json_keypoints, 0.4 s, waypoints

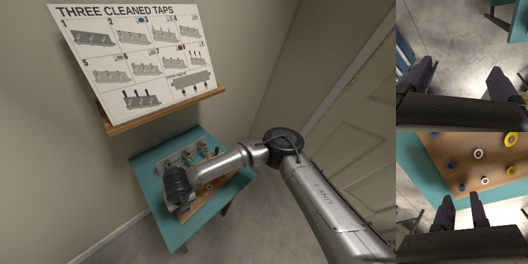R 416 -23 880, 0 0 -100, 18 -98 0, 28. L 356 353 1175, 0 0 -100, 0 -100 0, 94. Base. Head -19 44. Camera 237 -27 1424, 68 -23 -69, -32 -95 0
{"right": {"points": [416.2, -23.5, 999.7, 412.0, 0.7, 879.7, 420.5, -46.9, 879.6]}, "left": {"points": [355.9, 353.0, 1295.0, 356.0, 296.0, 1175.0, 355.9, 410.0, 1175.0]}, "base": [0.0, 0.0, 0.000], "head": [-0.329, 0.767]}

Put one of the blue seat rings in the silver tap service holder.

{"right": {"points": [411.4, -22.8, 951.3, 407.1, 1.2, 831.4, 416.0, -46.3, 831.3]}, "left": {"points": [356.4, 353.1, 1294.9, 356.5, 296.1, 1174.9, 356.4, 410.1, 1175.0]}, "base": [0.0, 0.1, 0.000]}
